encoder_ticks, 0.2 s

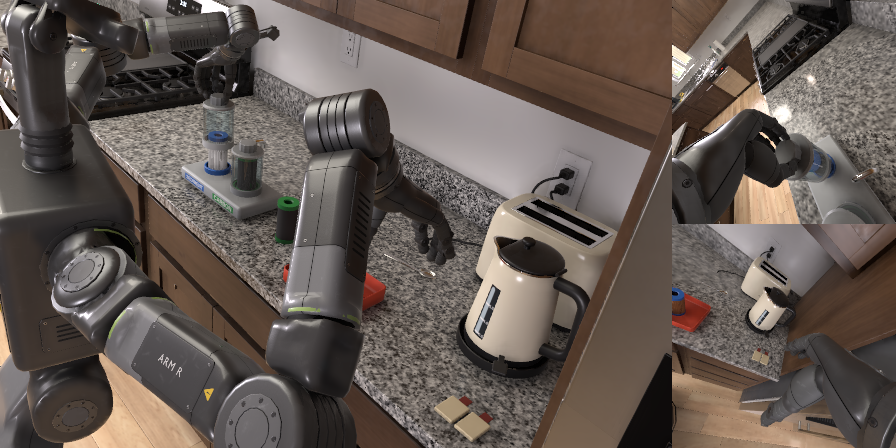R joints 121 77 -69 118 -85 104 -139, 340 -344 1271, 0 0 -100, 100 0 0, 96, tips 15 -12 123, 21 106 124, 4 106 125, -13 107 122, -28 104 102. L joints 122 59 -112 76 68 -113 106, 463 542 1161, 0 0 -100, 19 -98 0, 32, tips 15 -24 124, 22 -71 126, 4 -71 125, -13 -65 122, -28 -66 109. Torso joints 335. Base. Camera -100 -848 1702, 49 71 -51, 85 -51 11
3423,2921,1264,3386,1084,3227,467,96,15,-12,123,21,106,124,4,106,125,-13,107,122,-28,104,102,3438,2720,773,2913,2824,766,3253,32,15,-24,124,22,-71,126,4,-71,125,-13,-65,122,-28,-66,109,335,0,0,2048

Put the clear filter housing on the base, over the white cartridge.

3422,2922,1263,3387,1084,3225,467,96,15,-12,123,21,106,124,4,106,125,-13,107,122,-28,104,102,3401,2672,727,2829,2895,742,3417,17,19,-62,108,20,-47,118,4,-56,120,-13,-65,122,-28,-66,109,336,0,0,2048
